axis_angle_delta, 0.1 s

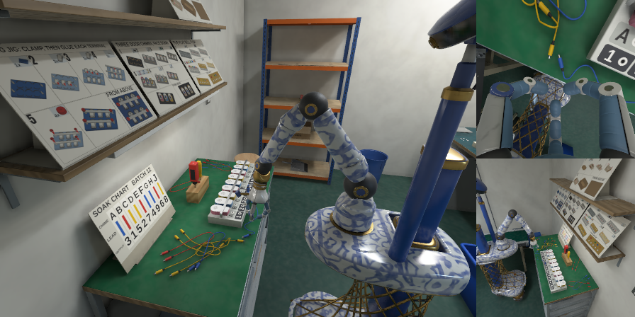R 451 -21 104, 10 21 -97, -12 -97 -22, 26, tips 0 -21 133, 18 11 133, -18 10 132. Base. Camera 305 870 837, 21 -87 -43, -97 -24 0

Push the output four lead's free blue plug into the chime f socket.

position: 0.2 -0.9 -0.6; rotation: 0.65 -0.11 -0.75 19.1; thumb: 0.0 0.0 0.0; index: 0.0 0.0 -0.1; middle: 0.0 0.0 0.0
base: 0.0 0.0 0.0
